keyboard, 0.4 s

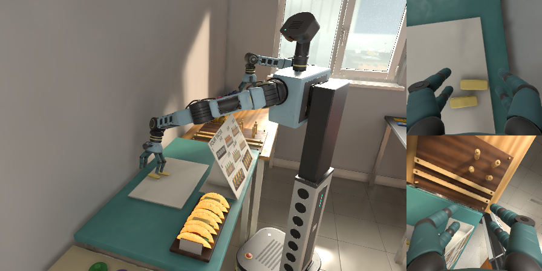R 288 481 1675, 0 100 0, 100 0 8, 53, tips 19 -35 131, 19 35 131, -19 35 131, -19 -35 131. L -252 718 1170, -16 93 -34, -89 1 46, 80, tips 19 48 131, 19 -48 131, -19 -48 131, -19 48 131. Base. Camera 1629, 0 42 91, 100 -1 0

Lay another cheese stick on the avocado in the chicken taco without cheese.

L> f27 x1
